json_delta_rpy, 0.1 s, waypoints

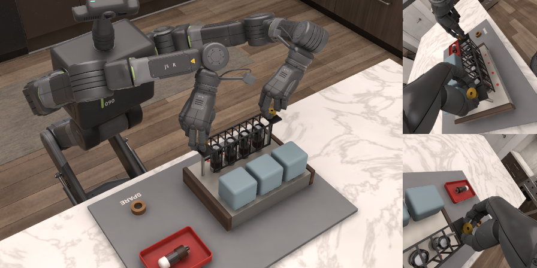R 529 -13 189, 0 0 -100, 45 -89 0, 17, tips 14 29 124, 24 62 125, 5 60 125, -10 43 56, -22 42 51. L 552 218 188, 0 0 -100, -5 100 0, 18, tips 17 -31 124, 24 -63 125, 7 -64 125, -10 -43 56, -22 -42 51. Base. Camera 1252 -612 1076, -57 47 -67, 64 77 -1

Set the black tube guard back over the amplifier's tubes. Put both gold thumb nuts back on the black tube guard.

{"right": {"position": {"x": -0.2, "y": -0.4, "z": 0.0}, "rotation": {"roll": 0.0, "pitch": 0.1, "yaw": 9.5}, "grip": 0.20, "thumb": {"thumb_x": 0.1, "thumb_y": -0.3, "thumb_z": -0.2}, "index": {"index_x": 0.3, "index_y": 1.0, "index_z": 0.1}, "middle": {"middle_x": 0.0, "middle_y": 0.8, "middle_z": 0.0}, "ring": {"ring_x": -0.1, "ring_y": 0.1, "ring_z": 0.0}, "little": {"little_x": 1.1, "little_y": -1.8, "little_z": 1.3}}, "left": {"position": {"x": -0.3, "y": 1.1, "z": 0.8}, "rotation": {"roll": 0.6, "pitch": 0.4, "yaw": 9.5}, "grip": 0.20, "thumb": {"thumb_x": 0.0, "thumb_y": 0.3, "thumb_z": -0.2}, "index": {"index_x": 0.2, "index_y": -0.8, "index_z": 0.0}, "middle": {"middle_x": 0.2, "middle_y": -1.1, "middle_z": 0.1}, "ring": {"ring_x": -0.1, "ring_y": -0.3, "ring_z": -0.1}, "little": {"little_x": 0.7, "little_y": 0.9, "little_z": 0.8}}, "base": {"forward": 0.2, "left": -0.3, "turn_left": 0.0}}
